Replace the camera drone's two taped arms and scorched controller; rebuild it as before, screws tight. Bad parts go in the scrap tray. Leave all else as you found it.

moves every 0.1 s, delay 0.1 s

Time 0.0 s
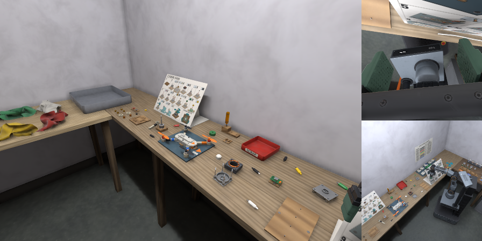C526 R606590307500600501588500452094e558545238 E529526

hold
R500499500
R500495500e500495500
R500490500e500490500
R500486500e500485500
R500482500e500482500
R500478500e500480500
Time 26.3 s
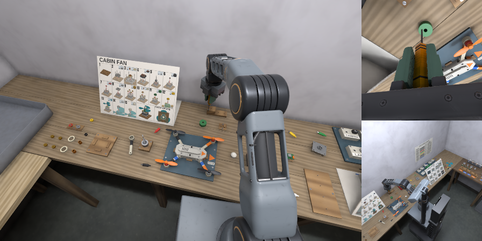C552 R535646392501600501561500421016e542563314 E508552

R472500441499551499500
R472501442500551500500
R473504445500551500500
R476508450500551500500
R482513463500551500500
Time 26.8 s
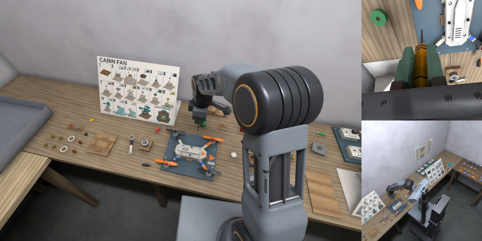C552 R521646361501600500471500404016e537547295 E508552

R488515476500548500500
R494510489500530500500
R498504496500511500500
hold
hold
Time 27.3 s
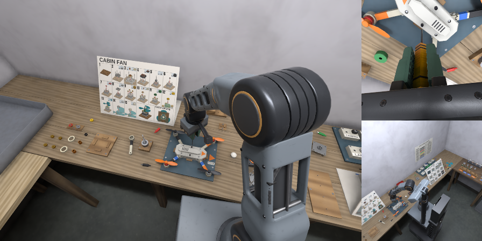C552 R515652349500600500419500441016e535545291 E508552

R500508501500495501500
R500515501501491501500
R500513500501493501500
R500506500
R500503500
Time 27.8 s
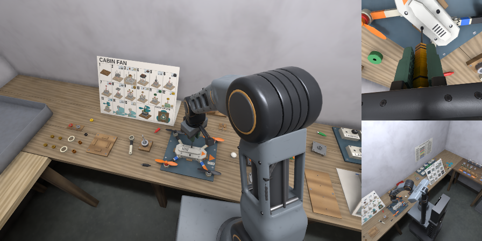C552 R515656349499600500424500435016e534546293 E508552

R500504500
hold
hold
hold
R500500500500475500500
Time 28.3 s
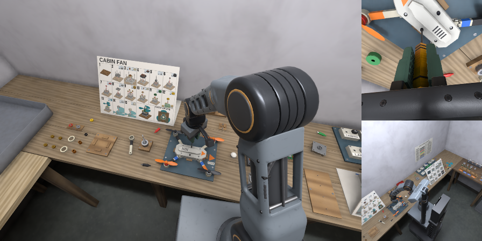C552 R515657350499600501424500435016e534547294 E508552

R500500500500451500500
R500501500500442500500
R500501500500442500500
R500500500500441500500
R500501500500441500500
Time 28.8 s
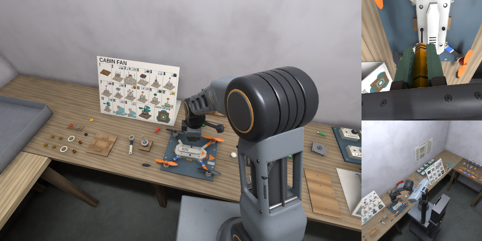C552 R515657350499600501504501400016e534547294 E508552

R500501500500441500500
R500500500500441500500
R500500500500441500500
R500501500500441500500
R500501500500441500500
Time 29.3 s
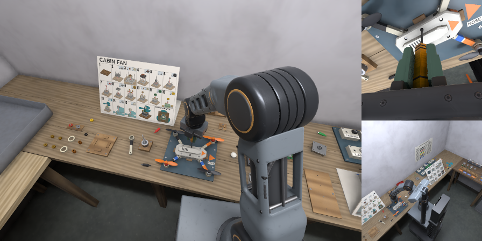C552 R515657350499600501591501458016e534547294 E508552

R500500500500441499500
R500500500500441499500
R500501500500441500500
R500500500500441500500
R500500499500441500500
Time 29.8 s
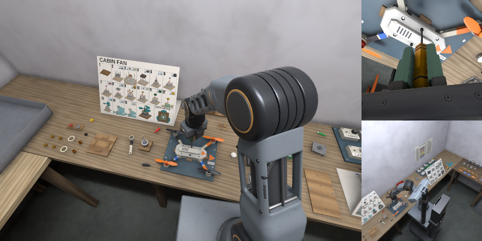C552 R514657350499600501578500562016e534547294 E508552

R500500499501441500500
R500501499500442500500
R500500500500442500500
R500500500500441500500
R501500500500441500500
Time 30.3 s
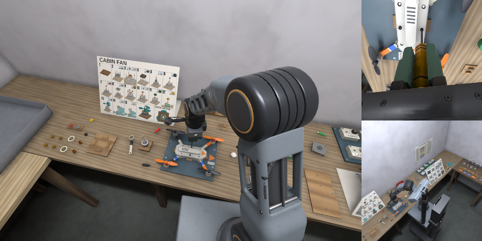C552 R514657349499600501481499598016e534547294 E508552

R501501500500441500500
R501500500500441500500
R501500500501441500500
R501500500501441500500
R500500500500446500500
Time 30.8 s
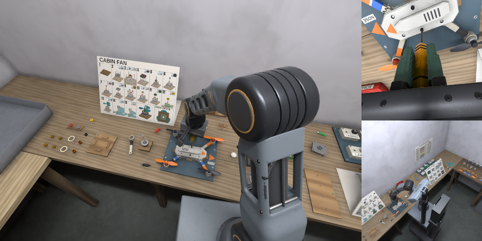C552 R515657349499600501404499527016e534547294 E508552

R500498500500470500500
R500496500500500500500
R500496500500529500500
R500498500500549500500
R500499500500558500500
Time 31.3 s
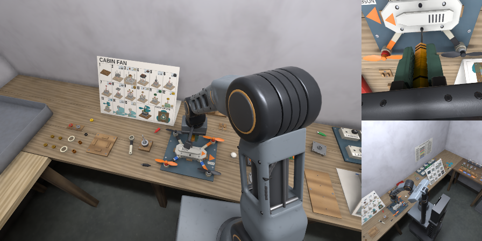C552 R515656349499600501402499519016e534547293 E508552

R500500500500559500500
R499500500500559500500
R499500500499559500500
R500500500499559500500
R500500501500559500500
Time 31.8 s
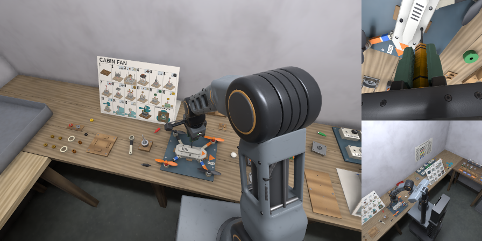C552 R515656349499600501473499596016e534546293 E508552

R500500501500559500500
R500499500499560500500
R500499500499560500500
R500500500500559500500
R500500500500559500500
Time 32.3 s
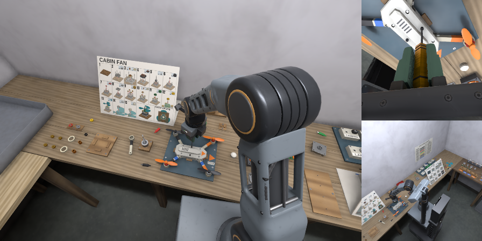C552 R514656350499600501574500568016e534547293 E508552

R500500501500559500500
R500500501500560500500
R500500500500560500500
R501500500500559500500
R501499500500559500500
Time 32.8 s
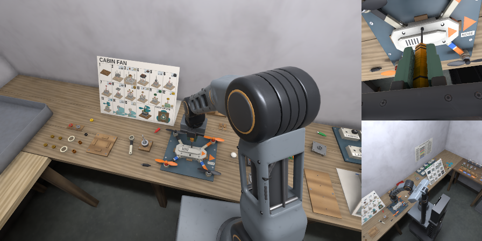C552 R515656350500600501593501464016e534547293 E508552

R501499500500560500500
R500500499500560500500
R500500499500559500500
R500500500500559500500
R500500500500559501500
